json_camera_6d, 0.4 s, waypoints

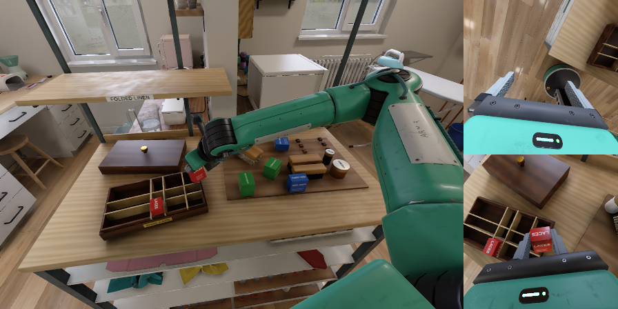R -119 34 619, -46 36 82, 67 -46 58, 42. L -581 103 302, 0 78 63, 92 -24 30, 110. Base. Head -23 39. Camera 539, 0 -77 -63
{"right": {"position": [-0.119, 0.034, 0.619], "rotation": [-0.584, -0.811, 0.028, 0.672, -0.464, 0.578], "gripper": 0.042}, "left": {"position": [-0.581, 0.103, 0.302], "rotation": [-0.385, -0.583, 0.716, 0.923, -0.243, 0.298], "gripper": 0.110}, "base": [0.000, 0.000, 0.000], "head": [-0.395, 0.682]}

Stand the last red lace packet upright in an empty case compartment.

{"right": {"position": [-0.123, 0.044, 0.607], "rotation": [-0.370, -0.928, -0.046, 0.824, -0.351, 0.445], "gripper": 0.033}, "left": {"position": [-0.581, 0.103, 0.302], "rotation": [-0.384, -0.584, 0.715, 0.923, -0.243, 0.298], "gripper": 0.110}, "base": [0.000, 0.000, 0.000], "head": [-0.394, 0.682]}
